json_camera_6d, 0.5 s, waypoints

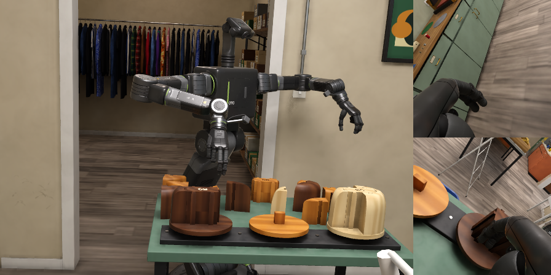R 50 110 1631, -8 98 18, 4 19 -98, 66, tips 15 6 125, 24 87 126, 6 88 126, -10 40 66, -22 39 60. L 684 -38 2197, -4 98 20, -68 -18 71, 61, tips 16 -9 124, 24 -85 126, 6 -85 125, -10 -40 66, -22 -39 60. Base. Camera 623, 5 -98 -20
{"right": {"position": [0.050, 0.110, 1.631], "rotation": [0.996, 0.067, 0.054, 0.041, 0.185, -0.982], "gripper": 0.066, "thumb": [0.015, 0.006, 0.125], "index": [0.024, 0.087, 0.126], "middle": [0.006, 0.088, 0.126], "ring": [-0.010, 0.040, 0.066], "little": [-0.022, 0.039, 0.060]}, "left": {"position": [0.684, -0.038, 2.197], "rotation": [-0.731, 0.109, -0.673, -0.681, -0.175, 0.711], "gripper": 0.061, "thumb": [0.016, -0.009, 0.124], "index": [0.024, -0.085, 0.126], "middle": [0.006, -0.085, 0.125], "ring": [-0.010, -0.040, 0.066], "little": [-0.022, -0.039, 0.060]}, "base": [0.000, 0.000, 0.000]}

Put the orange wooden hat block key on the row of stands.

{"right": {"position": [0.179, 0.122, 1.794], "rotation": [0.998, 0.057, 0.028, 0.016, 0.198, -0.980], "gripper": 0.067, "thumb": [0.015, 0.006, 0.125], "index": [0.024, 0.087, 0.126], "middle": [0.006, 0.087, 0.126], "ring": [-0.010, 0.040, 0.066], "little": [-0.021, 0.039, 0.060]}, "left": {"position": [0.685, -0.038, 2.197], "rotation": [-0.731, 0.110, -0.673, -0.681, -0.175, 0.711], "gripper": 0.061, "thumb": [0.016, -0.009, 0.125], "index": [0.024, -0.085, 0.126], "middle": [0.006, -0.085, 0.125], "ring": [-0.010, -0.040, 0.066], "little": [-0.021, -0.039, 0.059]}, "base": [0.000, 0.000, 0.000]}
